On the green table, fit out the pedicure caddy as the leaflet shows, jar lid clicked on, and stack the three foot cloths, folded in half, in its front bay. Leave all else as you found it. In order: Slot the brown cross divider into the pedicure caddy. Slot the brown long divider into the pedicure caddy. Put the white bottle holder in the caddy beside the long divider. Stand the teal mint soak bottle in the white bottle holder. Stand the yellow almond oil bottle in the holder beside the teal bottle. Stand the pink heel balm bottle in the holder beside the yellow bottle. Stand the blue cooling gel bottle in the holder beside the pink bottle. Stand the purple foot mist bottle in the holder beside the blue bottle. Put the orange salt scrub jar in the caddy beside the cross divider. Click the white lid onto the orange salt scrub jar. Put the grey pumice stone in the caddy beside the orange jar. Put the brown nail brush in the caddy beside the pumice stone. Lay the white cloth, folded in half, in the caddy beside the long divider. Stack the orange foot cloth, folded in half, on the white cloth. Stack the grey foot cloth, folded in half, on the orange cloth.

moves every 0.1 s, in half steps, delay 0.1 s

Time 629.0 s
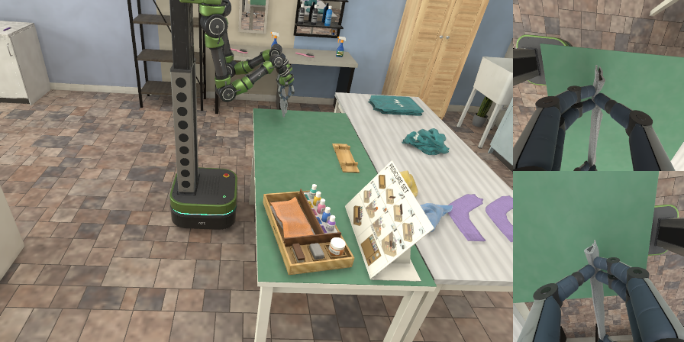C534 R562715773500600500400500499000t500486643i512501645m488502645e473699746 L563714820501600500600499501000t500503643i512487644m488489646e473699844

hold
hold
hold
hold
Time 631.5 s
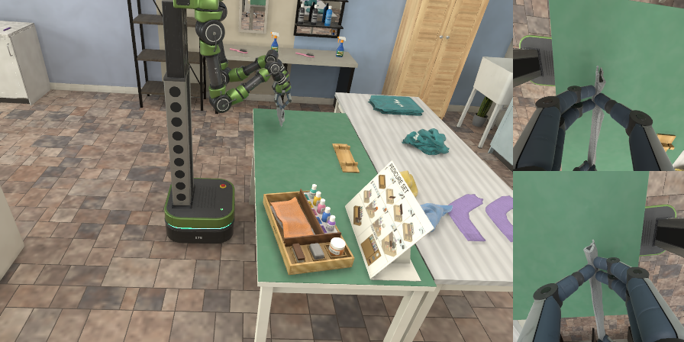C534 R555715738500600500400500496000t500486643i512501645m488502645e468700707 L556715785500600500600500504000t500503643i512487644m488489646e466700807

B494442506
B494439507
B494436507
B494434507
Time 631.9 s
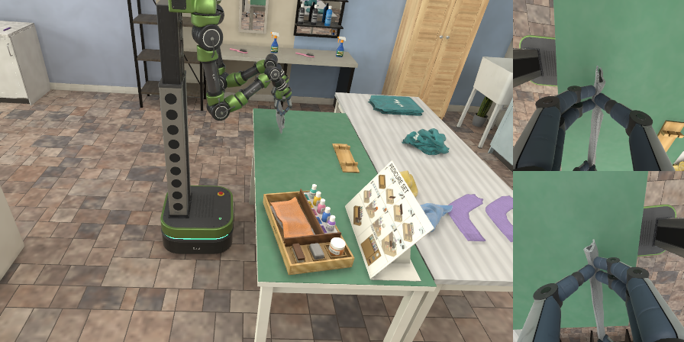C534 R554715716500600500400500494000t500486643i512501645m488502645e467700682 L554715763500600500600500506000t500503643i512488644m488489646e463700782

B493433507
B493431508
B493429508
B493427508
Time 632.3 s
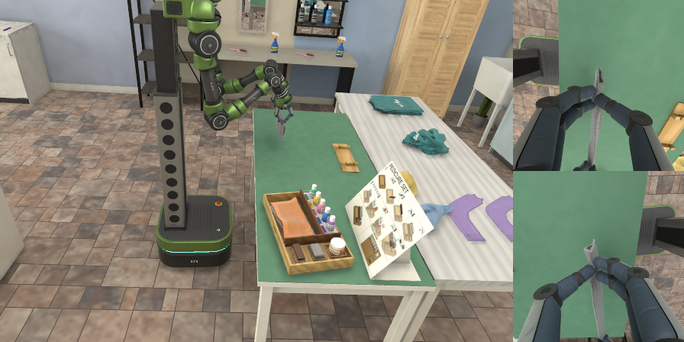C534 R554715689500600500400500492000t500486643i512501645m488502645e468700654 L552715736500600500600500508000t500503643i512488644m488489646e461700754

B493427507
B493426508
B492426508
B492425508
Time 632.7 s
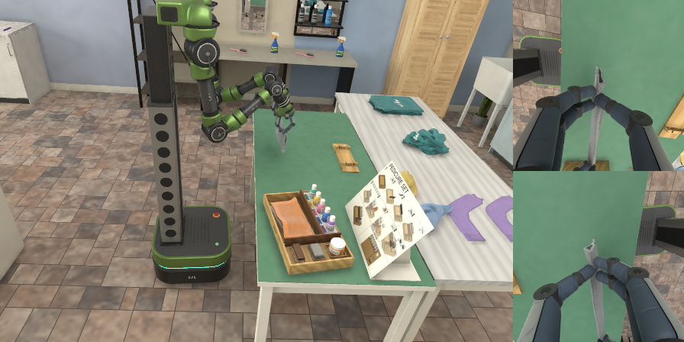C534 R554715660500600500401500489000t500486643i512501645m488502645e468700623 L551714707500600500599500510000t500503643i512488644m488489646e460700723

B493426508
B493426508
B493426508
B493427508
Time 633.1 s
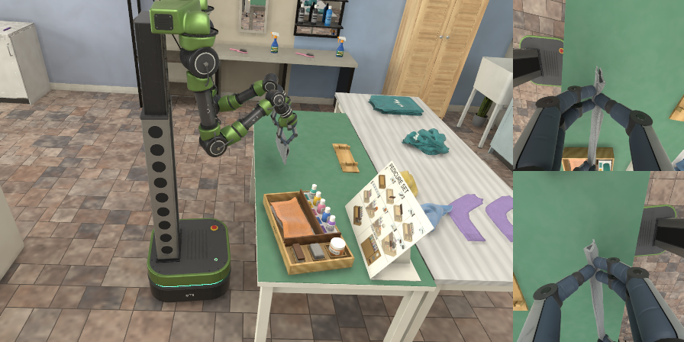C534 R554715631500600500401500487000t500486643i512501645m488502645e470700592 L550714678500600500599500513000t500503643i512488644m488489646e459700691

B493428508
B493429508
B493431507
B493433507
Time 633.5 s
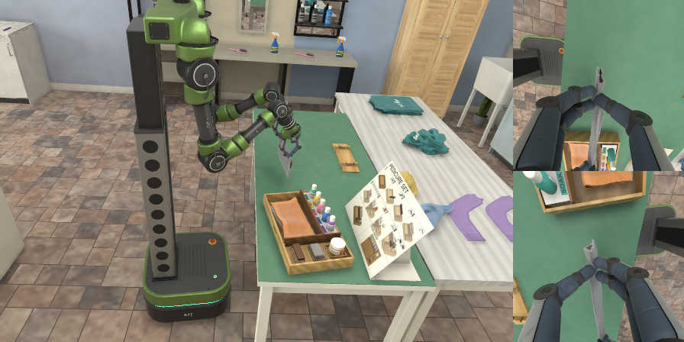C534 R556715602500600500401500485000t500486643i512501645m488502645e472700561 L551714649500600500599500515000t500503643i512488644m488489646e458700660

B494435507
B494437507
B494440506
B494442506
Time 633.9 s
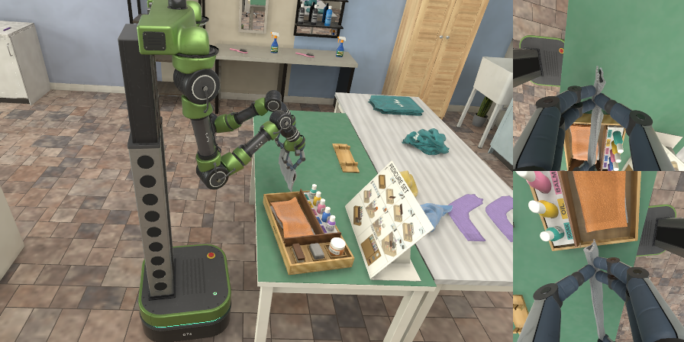C534 R557715576500600500402500483000t500486643i512501645m488502645e475700534 L551714623500600500598500517000t500503643i512488644m488489646e459700633

B495445506
B495448506
B495451505
B495455505
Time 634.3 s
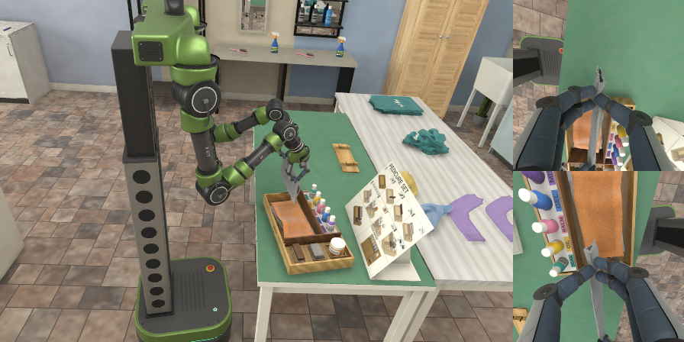C534 R559715555500600500402500481000t500486643i512501645m488502645e478700511 L553714601500600501598500519000t500503643i512488644m488489646e460700609

B496459505
B496462504
B496465504
B497470503
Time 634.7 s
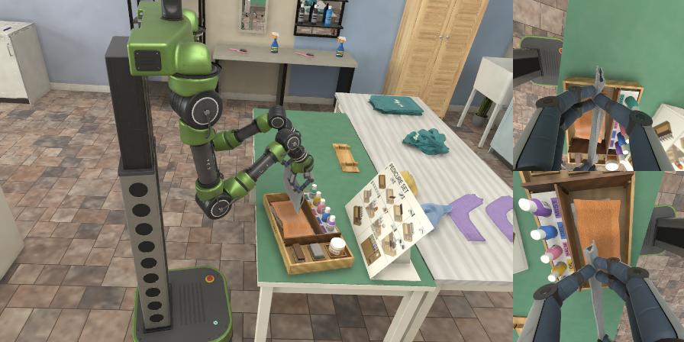C534 R561715538500600500402500479000t500486643i512501645m488502645e480700493 L554714585500600501598500520000t500503643i512488644m488489646e461700591

B498474503
B498478502
B498482502
B498487502
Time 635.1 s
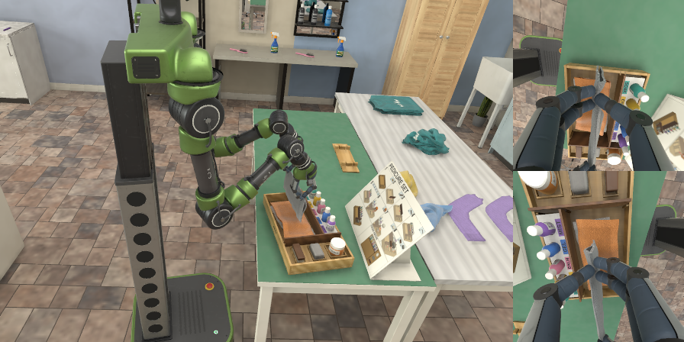C534 R562715527500600500402500479000t500486643i512501645m488502645e481700482 L555714574500600501598500521000t500503643i512488644m488489646e462700580

B499491501
B500495500
hold
hold
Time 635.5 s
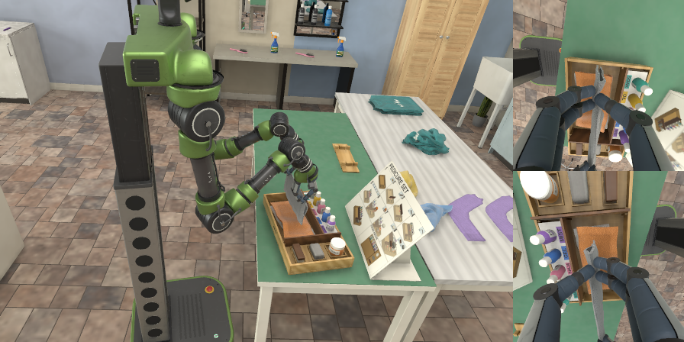C534 R562715523500600500402500478000t500486643i512501645m488502645e482700477 L555714570500600501598500522000t500503643i512488644m488489646e462700575

hold
hold
hold
hold
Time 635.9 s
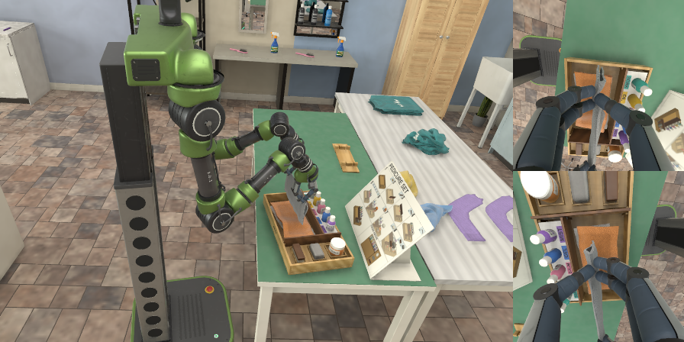C534 R563715524500600500402500478000t500486643i512501645m488502645e482700477 L555715570500600500598500522000t500503643i512488644m488489646e462700575

hold
hold
hold
hold
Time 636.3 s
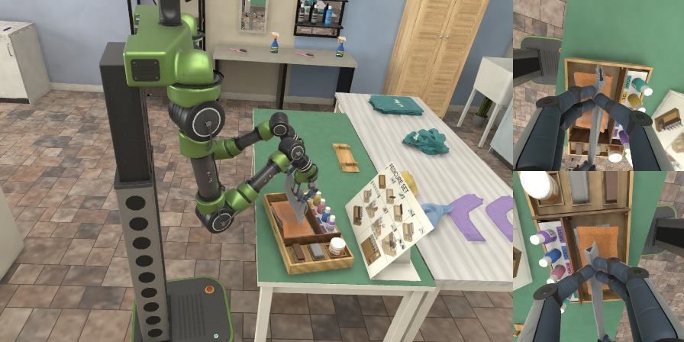C534 R563715524500600500402500478000t500486643i512501645m488502645e482700477 L555715570500600500598500522000t500503643i512488644m488489646e462700575

hold
hold
hold
hold
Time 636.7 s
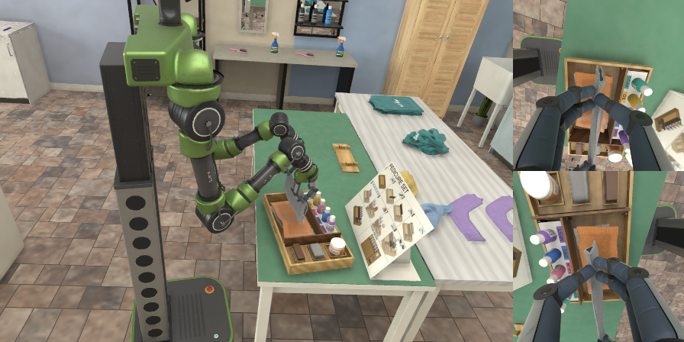C534 R563715524500600500402500478000t500486643i512501645m488502645e482700477 L555714570500600500598500522000t500503643i512488644m488489646e462700575

hold
hold
hold
hold
hold
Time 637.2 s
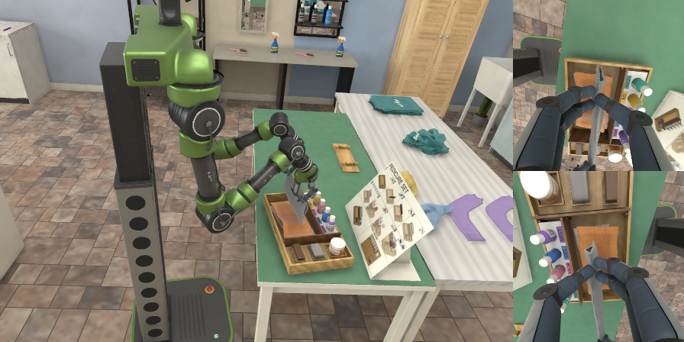C534 R563715524500600500402500478000t500486643i512501645m488502645e482700477 L555714570500600500598500522000t500503643i512488644m488489646e462700575

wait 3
R493498493 L493498493
R490498486 L490500486
R484500479 L486500479
R480500474 L480500474
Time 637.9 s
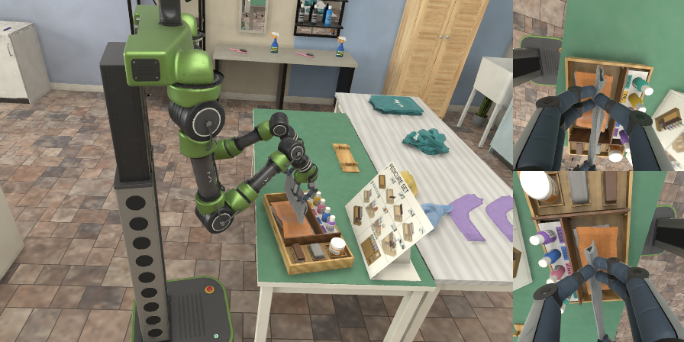C534 R562715523500600500402500478000t500486643i512501645m488502645e482700477 L554715569500600500598500522000t500503643i512488644m488489646e462700575

R477502469 L477502471
R475502469 L475504471500502500500
R473502471500502500500 L472506473
R470504474 L470506476
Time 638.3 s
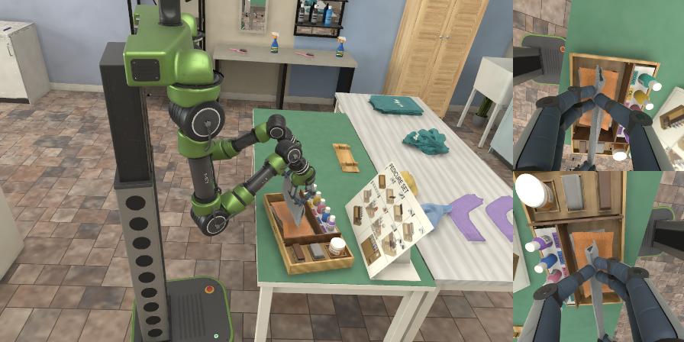C534 R559716519500600500402500478000t500486643i512501645m488502645e478701474 L551715565500600500598500521000t500503643i512488644m488489646e459700575

R467504478 L467508480
R465506481 L464510483
R462508485 L463512489
R461512489 L463514491
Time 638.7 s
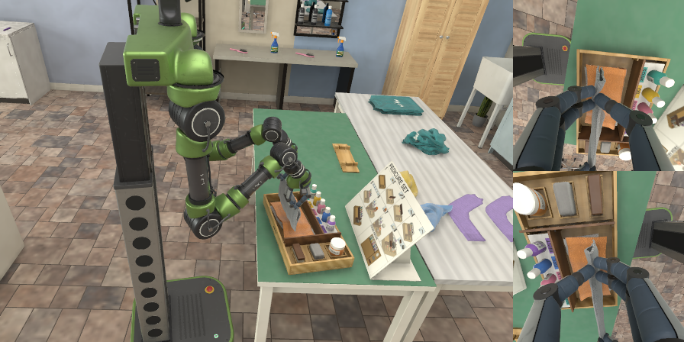C534 R554716515500600500402500479000t500486643i512501645m488502645e472701471 L547716562500600500598500521000t500503643i512488644m488489646e455701575

R463518491 L467516494
R469522492500502500500 L469522494500502500500
R475528493 L478528498
R484530497 L486532499
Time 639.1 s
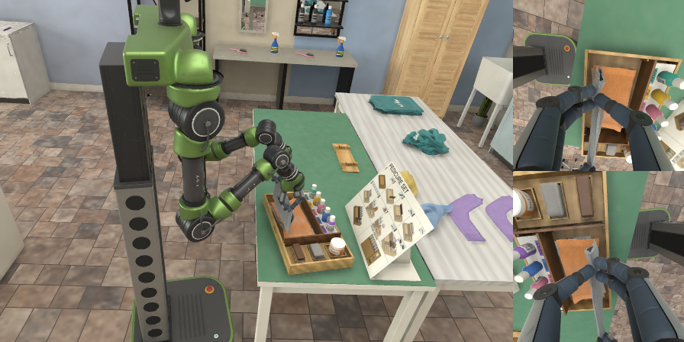C534 R549719514500600500402500479000t500486643i512501645m488502645e467701467 L541719560500600500598500521000t500503643i512488644m488489646e449701577

R498532500 L500532500
R512530502 L512530502
R522526504 L523524506
R530522505 L531520508
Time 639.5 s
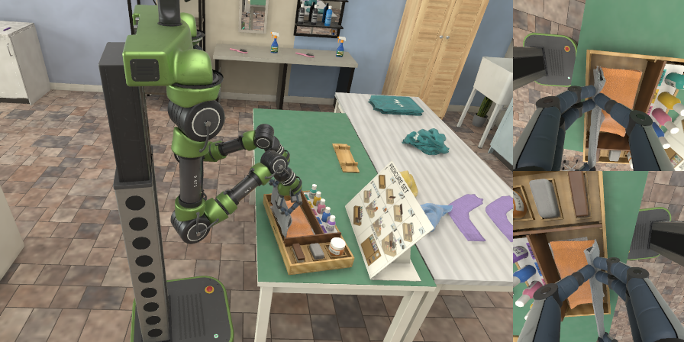C534 R548724513500600500402500480000t500486643i512501645m488502645e464701465 L541724560500600500598500520000t500503643i512488644m488489646e446701577

R533518506 L533518508
R533518506 L533518508
R531516506 L531518508
R531518506 L531518508
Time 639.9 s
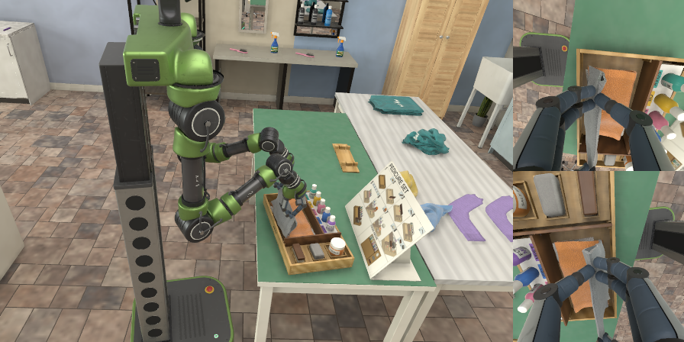C534 R553728514499600500402499480000t500486643i512501645m488502645e467701467 L546727561500600500598500520000t500503643i512488644m488489646e450701577

R531518506 L531518508
R531520506 L531520508
R531520506 L531520508
R530522505 L529522507
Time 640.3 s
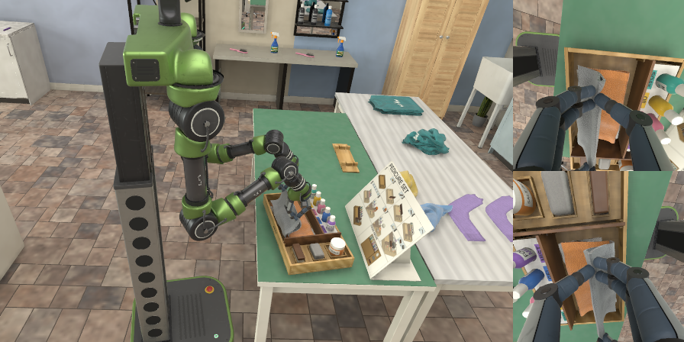C534 R558731516499600500402500480000t500486643i512501645m488502645e470701470 L551731562500600500598500520000t500503643i512488644m488489646e453701576

R530522505 L529524507
R528524505 L529524507
R528524505 L527524507
R528526505 L525526507
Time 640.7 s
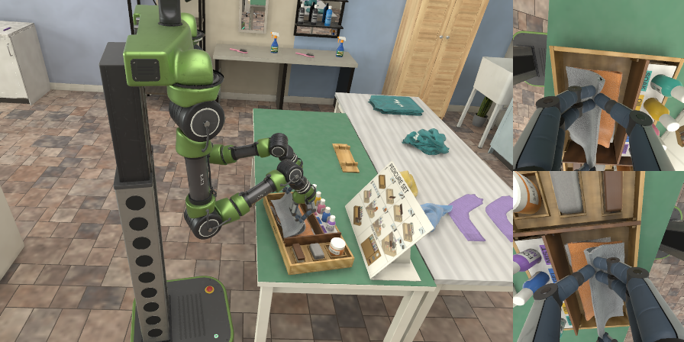C534 R563734517499600500402499480000t500486643i512501645m488502645e474701471 L556735563500600500598500520000t500503643i512488644m488489646e457700575

R526526505 L525526507
R526526505 L523526506
R522524504 L521524506
R520522504 L519522506
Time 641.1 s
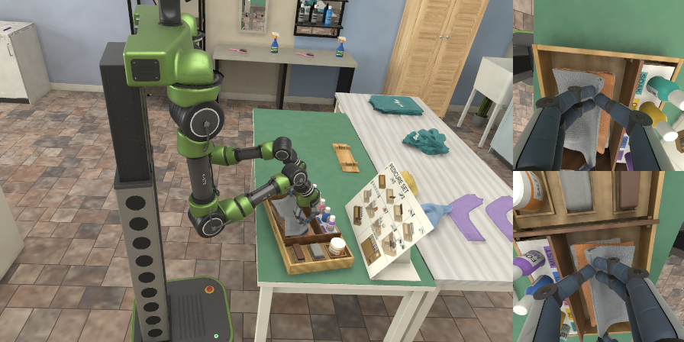C534 R567739518499600500402499480000t500486643i512501645m488502645e476701473 L560739564500600500598500520000t500503643i512488644m488489646e460700575

R516520503 L518520503
R514518503 L514518503
R510518500 L509516504
R506516499 L506516503
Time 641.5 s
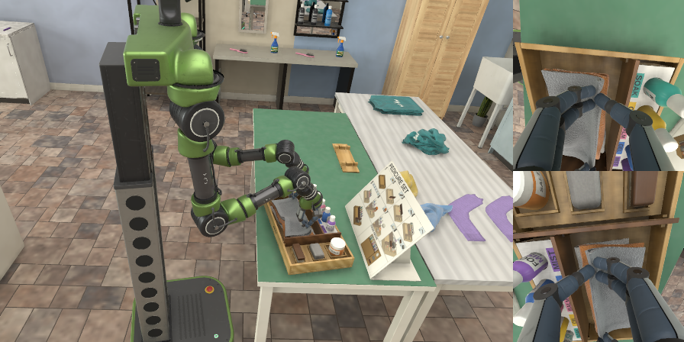C534 R571742518499600500402500480000t500486643i512501645m488502645e478701474 L563742565500600500598500520000t500503643i512488644m488489646e462700575

hold
hold
hold
hold
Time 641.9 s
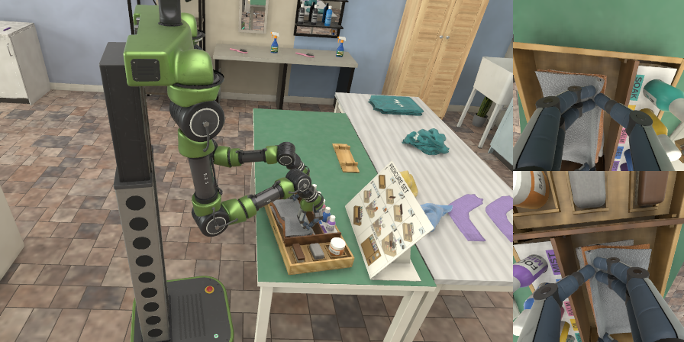C534 R572745518500600500402500480000t500486643i512501645m488502645e479701474 L564745565500600500598500520000t500503643i512488644m488489646e462700575

hold
Rt500515494i500490495m500488494 Lt500486492m500515494
Rt500508497i500499498m500498497 Lt500495496i500504499m500508496
Rt500498501i500512501m500511500 Lt500508501i500498501m500499499
Rt500493502i500518502m500517501 Lt500515502i500495502m500494500
Rt500491503i500518502m500518502 Lt500515503i500495503m500493501
Ri500511501m500512501 Lt500511502i500496502
